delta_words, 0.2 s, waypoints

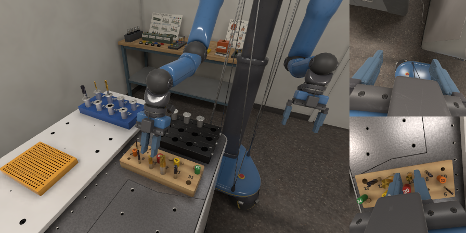R -76 448 416, -16 92 -35, -91 0 41, 26. L 474 436 541, -16 93 -34, -91 0 42, 94. Base. Camera 1449, 1 60 80, 100 -1 0

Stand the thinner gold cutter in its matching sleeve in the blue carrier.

R left 1 down 2 away 1 tipaway 0 L right 0 B501500499
